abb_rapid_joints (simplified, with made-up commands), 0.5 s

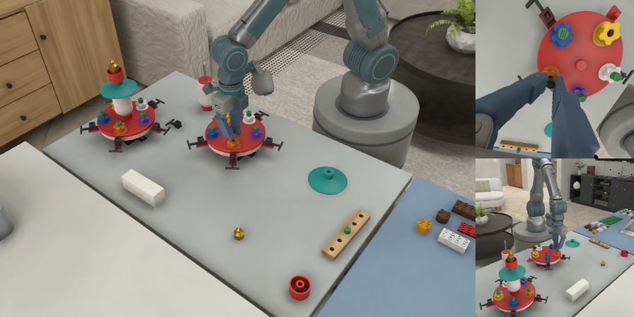R joints 23 18 113 -1 50 -112, 480 -186 861, -4 0 -100, -100 1 4, 14. Torso joints 35. Base. Camera 1216 465 1640, -56 -49 -67, -64 77 -3
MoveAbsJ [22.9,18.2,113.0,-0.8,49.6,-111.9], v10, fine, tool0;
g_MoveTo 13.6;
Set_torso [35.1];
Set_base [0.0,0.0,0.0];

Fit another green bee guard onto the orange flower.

MoveAbsJ [22.8,18.5,113.2,-0.8,49.1,-111.8], v10, fine, tool0;
g_MoveTo 0.0;
Set_base [0.1,0.1,0.0];
